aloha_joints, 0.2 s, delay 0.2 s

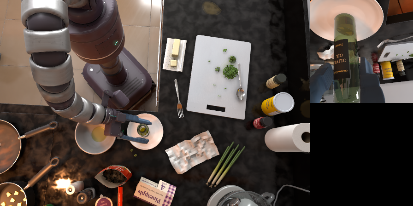R joints 50 16 -11 30 -80 -21 13, 547 -122 120, 60 52 -61, -67 74 -2, 60. Torso joints 356. Camera 647 -172 1141, -14 13 -98, 67 74 0
[0.870, 0.287, -0.194, 0.517, -1.403, -0.372, 0.234, 0.52, 0.356]

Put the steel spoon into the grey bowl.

[0.862, 0.284, -0.192, 0.524, -1.392, -0.374, 0.214, 0.65, 0.356]
